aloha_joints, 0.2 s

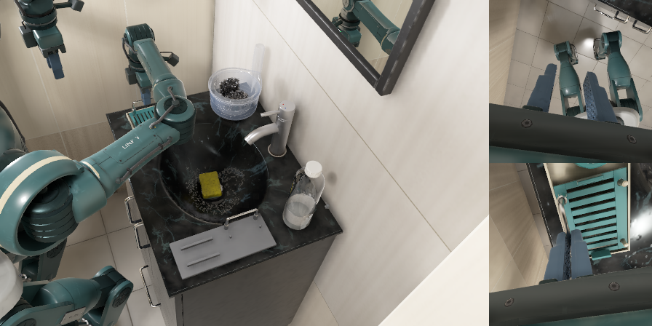R joints 87 10 -87 68 -94 91 -90, 532 -16 878, 0 0 -100, -52 -85 0, 4. L joints 118 27 -84 111 -59 98 -118, 330 60 1081, 0 0 -100, -43 -90 0, 34. Torso joints 327. Base. Camera -150 -677 1758, 57 27 -78, 52 -85 9
[2.060, 0.476, -1.461, 1.940, -1.038, 1.715, -2.056, 0.31, 1.510, 0.166, -1.525, 1.186, -1.637, 1.583, -1.578, 0.04, 0.327, 0.000, 0.000, 0.000]

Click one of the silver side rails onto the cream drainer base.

[2.060, 0.477, -1.460, 1.941, -1.038, 1.715, -2.055, 0.31, 1.516, 0.166, -1.521, 1.185, -1.632, 1.590, -1.577, 0.00, 0.327, 0.000, 0.000, 0.000]
